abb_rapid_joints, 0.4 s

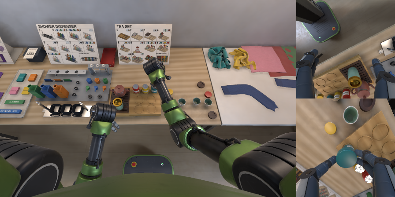R joints -23 22 83 -33 -81 -126, 615 -63 942, 0 -1 -100, -84 55 0, 41, tips 0 -28 144, 12 29 146, -12 30 146. L joints -13 -22 136 -37 -95 -122, 341 232 967, 0 0 -100, 57 82 0, 126, tips 0 75 145, 12 -74 146, -12 -74 146. Torso joints 707. Base. Head 0 62. Camera 97 1 1694, 47 0 -88, 0 -100 0
T_ROB_R: MoveAbsJ [-22.7,21.6,83.2,-33.0,-81.3,-126.0], vmax, fine, tool0;
T_ROB_R: g_MoveTo 40.9;
T_ROB_R: Set_thumb [0.0,-28.3,144.3];
T_ROB_R: Set_index [11.5,29.2,146.4];
T_ROB_R: Set_middle [-11.5,30.2,146.5];
T_ROB_L: MoveAbsJ [-12.6,-21.9,135.5,-37.0,-94.9,-121.7], vmax, fine, tool0;
T_ROB_L: g_MoveTo 126.1;
T_ROB_L: Set_thumb [0.0,75.4,145.3];
T_ROB_L: Set_index [11.5,-74.2,146.4];
T_ROB_L: Set_middle [-11.5,-74.2,146.4];
Set_torso [707.4];
Set_base [0.0,0.0,0.0];
Set_head [-0.1,62.0];

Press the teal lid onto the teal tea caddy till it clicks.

T_ROB_R: MoveAbsJ [-24.3,22.6,81.7,-33.1,-81.3,-125.0], vmax, fine, tool0;
T_ROB_R: g_MoveTo 26.3;
T_ROB_R: Set_thumb [0.0,-6.4,136.8];
T_ROB_R: Set_index [11.5,11.0,141.3];
T_ROB_R: Set_middle [-11.5,9.3,140.5];
T_ROB_L: MoveAbsJ [-12.5,-21.9,135.6,-36.9,-94.9,-121.7], vmax, fine, tool0;
T_ROB_L: Set_thumb [0.0,76.1,145.1];
T_ROB_L: Set_index [11.5,-74.2,146.5];
T_ROB_L: Set_middle [-11.5,-74.2,146.5];
Set_base [-0.2,-0.1,0.0];
Set_head [-0.1,61.9];
